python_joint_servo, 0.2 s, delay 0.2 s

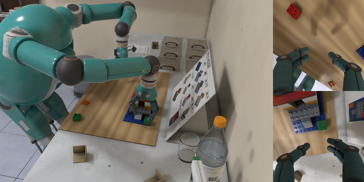R joints 109 56 -81 79 98 -85 55, 582 -180 86, -7 0 -100, 99 -14 -7, 45, tips 0 -32 145, 12 31 147, -12 31 147. L joints 100 68 -71 130 -91 87 36, 390 152 95, 1 1 -100, 65 -76 -1, 52, tips 0 35 146, 12 -34 147, -12 -34 146. Torso joints 384. Base. Camera 738 -1040 739, -18 83 -52, 97 24 4
right.servo_j([1.896, 0.973, -1.408, 1.386, 1.703, -1.487, 0.966])
right.gripper.move(0.045)
right.move_thumb(0.000, -0.032, 0.145)
right.move_index(0.012, 0.031, 0.147)
right.move_middle(-0.012, 0.031, 0.147)
left.servo_j([1.754, 1.187, -1.234, 2.274, -1.595, 1.521, 0.621])
left.gripper.move(0.052)
left.move_thumb(0.000, 0.035, 0.146)
left.move_index(0.012, -0.034, 0.147)
left.move_middle(-0.012, -0.034, 0.146)
torso.move(0.384)
base.move(0.000, 0.000, 0.000)

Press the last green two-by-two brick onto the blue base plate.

right.servo_j([1.864, 1.114, -1.408, 1.345, 1.676, -1.443, 1.026])
right.move_thumb(0.000, -0.031, 0.145)
right.move_index(0.012, 0.030, 0.147)
left.servo_j([1.842, 0.800, -1.274, 2.200, -1.635, 1.572, 0.723])
left.gripper.move(0.051)
left.move_index(0.012, -0.033, 0.147)
